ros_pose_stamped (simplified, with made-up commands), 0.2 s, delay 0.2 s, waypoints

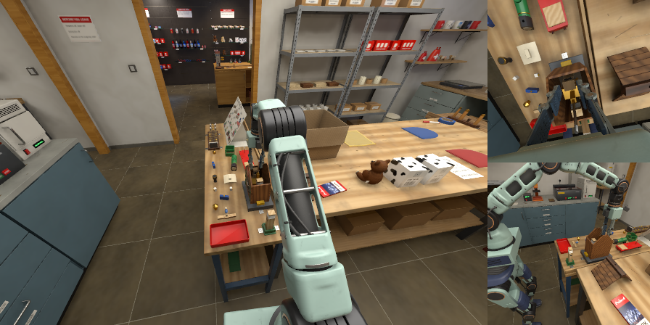R 667 -1 194, 0 0 -100, 8 -100 0, 38. Base. Camera 6 127 738, 78 -8 -62, -10 -100 0
pose: {position: {x: 0.6673, y: -0.0006, z: 0.1941}, orientation: {x: -0.999, y: -0.040, z: 0.000, w: 0.000}}
gripper: {position: 0.0380}
base: {forward: 0.0000, left: 0.0000, turn_left: 0.000}

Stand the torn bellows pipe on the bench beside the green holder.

pose: {position: {x: 0.6682, y: -0.0017, z: 0.1761}, orientation: {x: -0.999, y: -0.042, z: -0.002, w: 0.000}}
base: {forward: -0.0012, left: 0.0000, turn_left: 0.000}
